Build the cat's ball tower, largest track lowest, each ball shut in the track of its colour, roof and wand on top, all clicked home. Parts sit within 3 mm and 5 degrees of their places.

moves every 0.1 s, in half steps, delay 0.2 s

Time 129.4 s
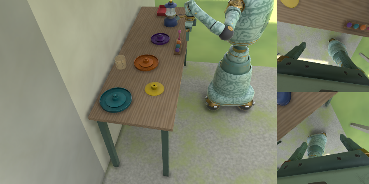C545 R640751805499600500557501582110e709705825 L570736614500600499530501595110e623713577

hold
B501502501
B502506504
L499500498 B505511509
B507517513
B510522517
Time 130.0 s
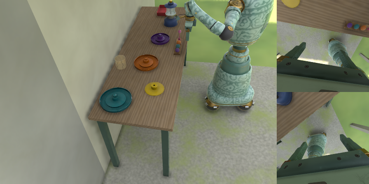C545 R638751803499600499556501583110e708705825 L569736612500600499529501596110e622713576

B512528521
B514533525
B516539528
B517543532
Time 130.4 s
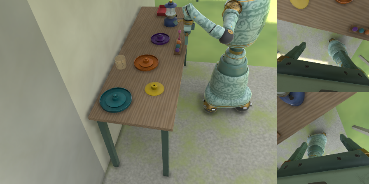C545 R619751791499600499550501587110e686705817 L563736596500600499522501597110e619713563

B519547536
R501498497 B521551538
B522555541
B523558543
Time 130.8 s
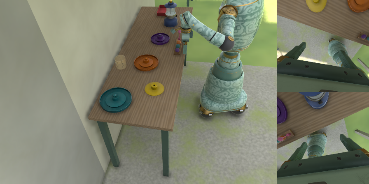C545 R590751769499600499541501591110e654705802 L556736569501600499512501599110e614713542

B524561545
B524563547
B525565549
B526567550
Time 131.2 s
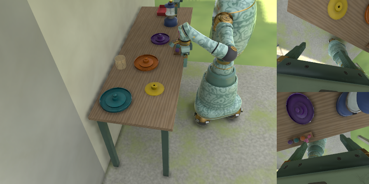C545 R557751736500600499528501596110e616705778 L550736533501600499498501600110e612713515

B526567550
B526568550
B526568550
B526566549
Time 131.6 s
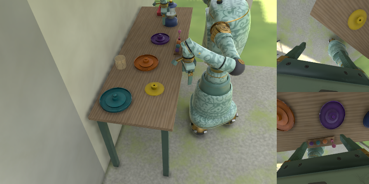C545 R526751694500600499513501599110e578705744 L550736492501600499483501599110e615713484

B526565549
B525564548
B524562546
B524560544
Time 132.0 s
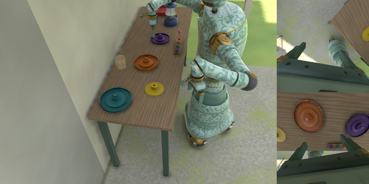C545 R502751650500600499498501600110e546705707 L556736454501600500468501595110e621713455

B522556541
B521552539
B520549537
B518544533
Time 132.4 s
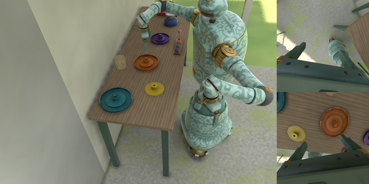C545 R487751608500600500485500599110e523705671 L566736421501600500456501590110e630713431

B516540530
L502498504 B514535527
B513530523
B511525518
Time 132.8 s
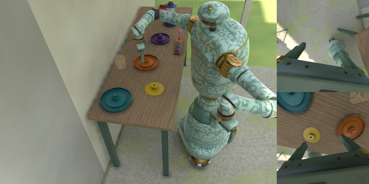C545 R480751577500600500475500597110e510705643 L576736398501600500448501585110e639713414

B508520514
B506514510
B503508506
hold
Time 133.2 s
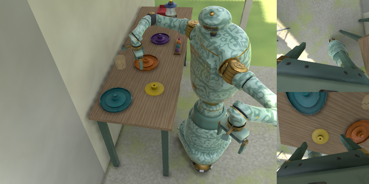C545 R477751562500600500471500596110e504705629 L582736387501600500444500583110e644713406

hold
hold
hold
hold
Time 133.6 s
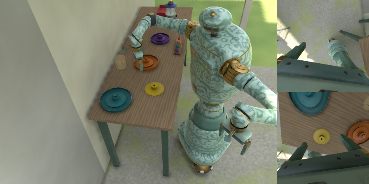C545 R477751561500600499471501596110e504705628 L582736387501600500444501583110e644713406

hold
hold
R515496518498512496500
R528494538497524493500
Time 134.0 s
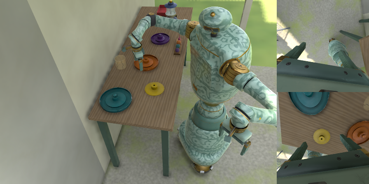C545 R477751561500600499471501596110e504705628 L582736387501600500444501583110e644713406

R543506562494528492500
R554520576494528492500
R560530583495528489500
R562532584495530489460
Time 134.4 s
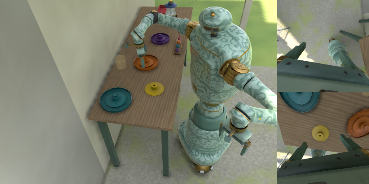C545 R486753573505600495490505599110e513705641 L582736387501600500444501583110e644713406

R561532582495532489460
R560530583495532489460
R560532585495530489485
R560532585495530489500
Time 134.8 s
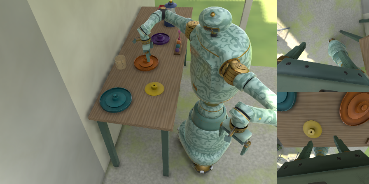C545 R499760591511599489514510598065e532709658 L582736387501600500444501583110e644713406

R560530583495532489500
R560530583495532489500
R559530581495530489500
R559530581495530489500e613502512
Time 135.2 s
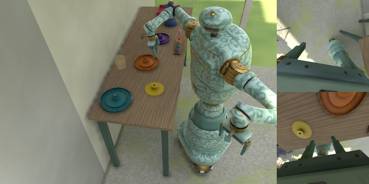C545 R512767610515597481538512592055e558710668 L582736387501600500444501583110e644713406

R559532581495532489500e606504502
R557532582495532489500e601502496
R558530584495530489500e587500489
R557530582496530491500e581500485
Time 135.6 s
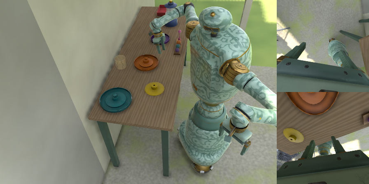C545 R524774628517595473560512579055e582710668 L582736387501600500444501583110e644713406

R557530582496530491500e571502483
R557530582495530489500e554498484
R557530582497530488500e542502485
R557530582497532488500e535506486
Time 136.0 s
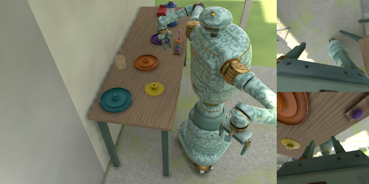C545 R537781646516592464578510562055e597710665 L582736387501600500444501583110e644713406

R557530582496532491500e530504489
R555530583496530491500e518508492
R555530583495530489500e505510498
R554530581495530489500e496512502
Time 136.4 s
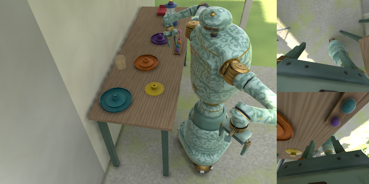C545 R549788664514589457591506541055e604712662 L582736387501600500444501583110e644713406

R549528574498528490500e491516504
R542524564499524492500
R524512538500514496500
hold
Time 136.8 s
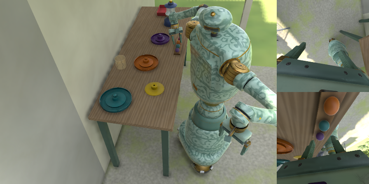C545 R560794680510586451598501521055e603715663 L582736387501600500444501583110e644713406

hold
R497500499
R498502501
R496516502
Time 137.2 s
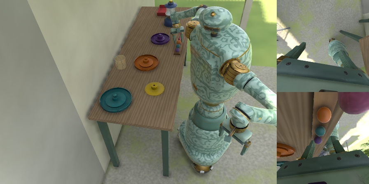C545 R561794681510587451598500519055e602715663 L582736387501600500444501583110e644713406

R495530502
R495536502
R496536502
R498530501
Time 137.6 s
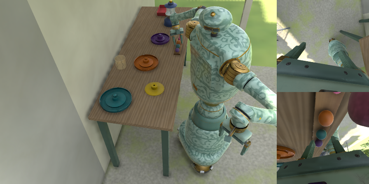C545 R560800682510587451598500519055e600719663 L582736387501600500444501583110e644713406

R498522501
R501514502
hold
R500502500
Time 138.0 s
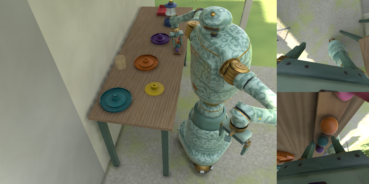C545 R560805682510587451598500519055e598722664 L582736387501600500444501583110e644713406

R500500500500500500480
hold
R500500500
hold
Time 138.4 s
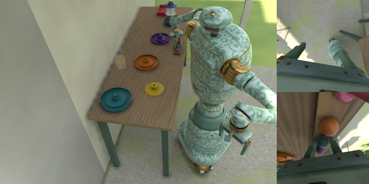C545 R560806682510587451598500519037e598722664 L582736387501600500444501583110e644713406

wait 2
R493466494502502499500e513484499
R482434484503506501500
R464434464503510501500
R443448442502512499500
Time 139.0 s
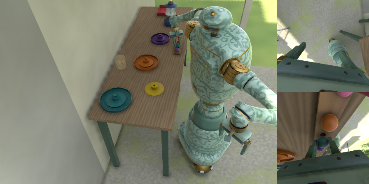C545 R558799681509587452598500517037e601718663 L582736387501600500444501583110e644712406

R429470431502510499500e496478502
R425488427503510501500e486494504
R423498423503510501500e476500509
R423502423503508501500e468500512
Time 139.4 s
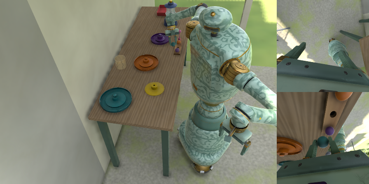C545 R544791667505588454600499510037e600712664 L582736387501600500444501583110e644713406

R423506423503508501500e460504514
R423506423502510499500e451508513
R421504424503510501500e442506513
R424504425503508501500e435504512
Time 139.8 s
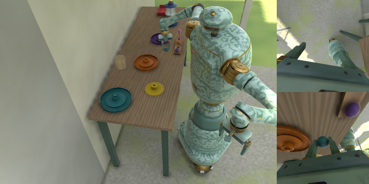C545 R527792650503589455600498503037e591713667 L582736387501600500444501583110e644713406

R427504426501508502500e430502510
R425504427501508502500e424506506
R424504425503510501500e418504502
R424504425503510501500e413500498
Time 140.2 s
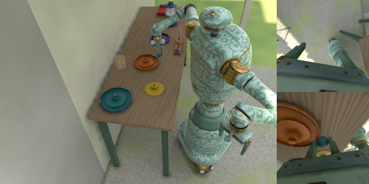C545 R511793633500590457600498497037e575714669 L582736387501600500444501583110e644713406

R424504425503508501500e407498489
R425506427503508501500e405500484
R423506427503510503500
R422504426503510503500
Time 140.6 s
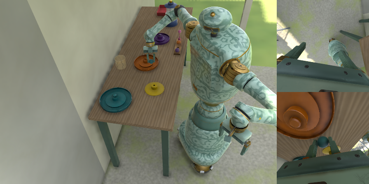C545 R494794616498591459600498490037e555714667 L582736387501600500444501583110e644713406

R424504425503508501500
R423504427503508501500
R423504427503510501500e411496448
R423504427503510501500e414494440
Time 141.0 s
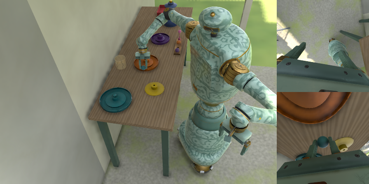C545 R477796600495592461599498484037e533714658 L582736387501600500444501583110e644713406

R422504426503508503500
R425506427505508502500
R423504427504510500500
R423502427503510501500
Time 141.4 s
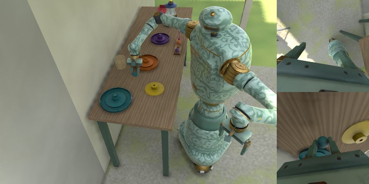C545 R461797583493593464597499477037e515713644 L582736387501600500444501583110e644713406

R422504426503508503500
R423504427503508503500
R429502436503508501500
R440504446503508501500
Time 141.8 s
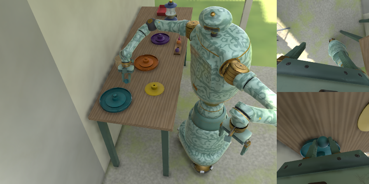C545 R444798566491594466596499471037e502716625 L582736387501600500444501583110e644713406

R464502468
hold
R497498503
hold
